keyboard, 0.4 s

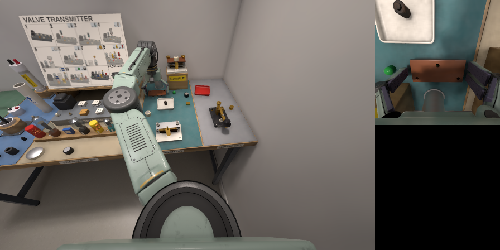R -189 466 654, 0 100 0, -99 0 -11, 120. Base. Camera 482, 0 76 64, 100 0 0

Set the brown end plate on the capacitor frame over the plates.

> x27
